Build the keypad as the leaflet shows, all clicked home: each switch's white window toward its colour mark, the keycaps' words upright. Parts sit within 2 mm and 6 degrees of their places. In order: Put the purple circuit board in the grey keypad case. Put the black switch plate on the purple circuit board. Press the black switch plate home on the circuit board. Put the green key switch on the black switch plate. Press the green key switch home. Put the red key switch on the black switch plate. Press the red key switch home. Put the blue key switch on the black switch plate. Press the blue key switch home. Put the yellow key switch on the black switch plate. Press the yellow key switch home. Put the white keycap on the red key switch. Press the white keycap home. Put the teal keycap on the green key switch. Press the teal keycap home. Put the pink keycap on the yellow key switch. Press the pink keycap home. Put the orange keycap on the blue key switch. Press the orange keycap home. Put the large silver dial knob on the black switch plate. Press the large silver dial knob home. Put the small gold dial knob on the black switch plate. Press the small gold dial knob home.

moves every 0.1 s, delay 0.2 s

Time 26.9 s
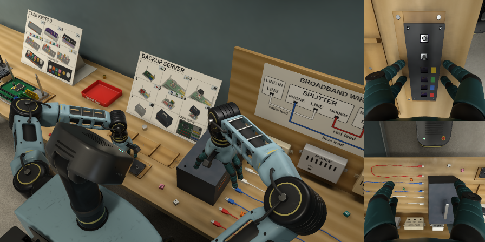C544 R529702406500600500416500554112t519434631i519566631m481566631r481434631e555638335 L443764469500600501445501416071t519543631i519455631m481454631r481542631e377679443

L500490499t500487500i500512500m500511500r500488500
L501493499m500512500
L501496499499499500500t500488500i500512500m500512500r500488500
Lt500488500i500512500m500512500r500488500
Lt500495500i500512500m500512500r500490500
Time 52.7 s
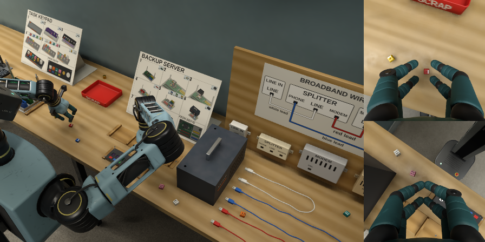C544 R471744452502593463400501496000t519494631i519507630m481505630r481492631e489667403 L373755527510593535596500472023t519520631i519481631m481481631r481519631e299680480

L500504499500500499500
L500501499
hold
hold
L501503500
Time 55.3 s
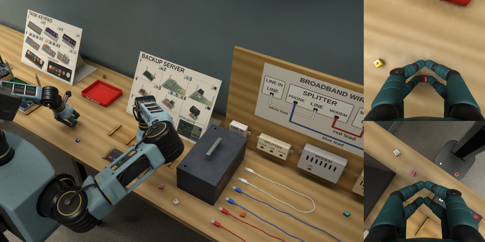C544 R471744452502593463400501496000t519494631i519507630m481505630r481492631e489667403 L374763528511593535595500470000t519508631i519494632m481485631r481513631e303682483

Lt500497498i500508497m500507498r500493498
hold
Rt500502499 L500498499
L500495498
L501483498501501500500
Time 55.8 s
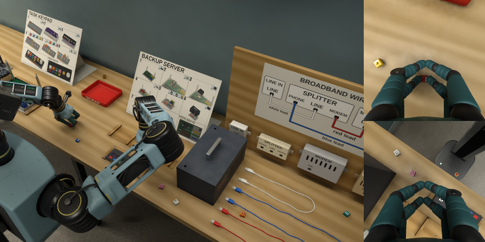C544 R471744452502593463400501496000t519494631i519507630m481505630r481492631e489667403 L374763528511593535595500470000t519508631i519496631m481487631r481512631e303682483

Ri500496498 L505472494501504500500i500506497
L516466484500513500500t500497499
L529468472500523500500i500505497
L542477462500533500500e509490505
Ri500496499e498498502 L549486456500541500500e516491509
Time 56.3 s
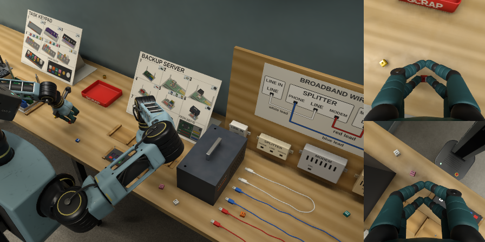C544 R471744452502593463400501496000t519494631i519507630m481505630r481492631e489667403 L376756527512593535594500466000t519508631i519496631m481486631r481512631e301680482

L552492452499548500500e520492511
L553494451499553500500e524493512
L553494451499555500500t500498499i500505498e531494514
L553494452499556499500e535496514
L554494452499556499500e542497515
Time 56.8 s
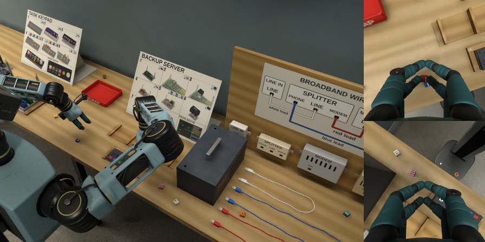C544 R471744452502593463400501496000t519494631i519507631m481505630r481492631e489666403 L395750510529593523561501420000t519508631i519496631m481486631r481512631e307677485

L554495452499555499500e548498514
L553495452499552499500
Rt500501499 L551496454499547499500
L546501458499538499500i500504498
L540506464499530499500
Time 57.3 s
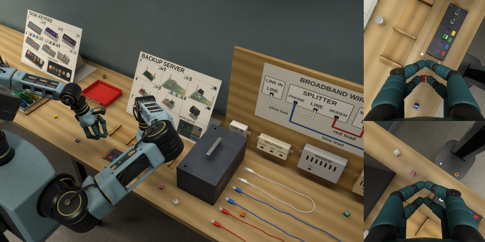C544 R471744452502593463400501496000t519494631i519507631m481505630r481492631e489666403 L420748488535593493481500402000t519509631i519496631m481486631r481512631e324675491

Rt500502499 L529515473500521499500
L518521482500515499500
L508522491
L503518496
L500511498500501499500
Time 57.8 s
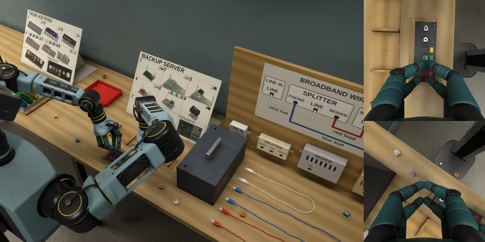C544 R471744452502593463400501496000t519493630i519506631m481505630r481492631e489666403 L433752476530593480446499416000t519508631i519496631m481486631r481512631e342679492

hold
Lt500498499
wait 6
L499500500t500499499
hold
hold
hold
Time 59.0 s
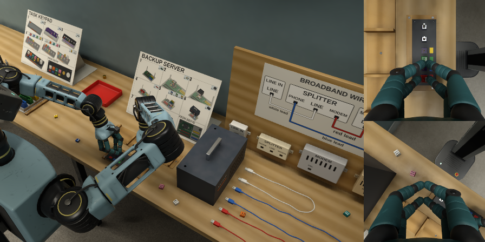C544 R471744452502593463400501496000t519493630i519506631m481505630r481492631e489666403 L434756476531593479445500417000t519509631i519496631m481486631r481512631e344682492

L498502499501499499500i500503498
L497505499502498499500
L497507499
L498507499e502500501
L499506499
L500505499
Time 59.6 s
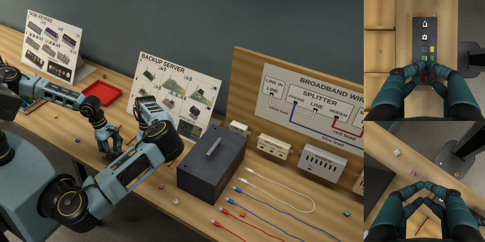C544 R471744452502593463400501496000t519493630i519506631m481505630r481492631e489666403 L433758476532593481446502416000t519509630i519496630m481486631r481512631e343682492

L500504499
Lt500498499
hold
hold
Lt500499500i500502499m500505499r500496499
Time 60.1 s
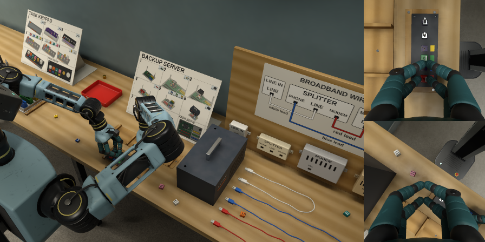C544 R471744452502593463400501496000t519493630i519506631m481505630r481492631e489666403 L433760476532593481446502416000t519509630i519496630m481486631r481512631e344682492

Lt500504500i500495500m500502499r500499499
Lt500509501i500488501m500498500r500503500
Lt500509501i500486501m500497500r500505500
hold
Li500495500m500497500r500505501
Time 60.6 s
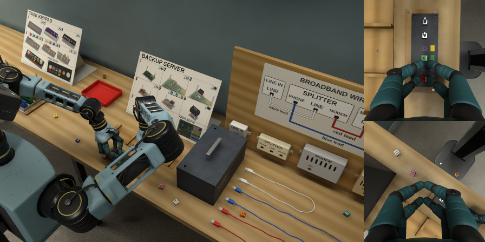C544 R471744452502593463400501496000t519493630i519506631m481505630r481492631e489666403 L433760476532593481446502416004t519512630i519492630m481486631r481512631e344682492

hold
Lt500499500r500504501
L499498499m500499500r500504501
L500495500m500501500
L500493500i500501500r500504501
Rr500504498 L500493500t500499500r500500501
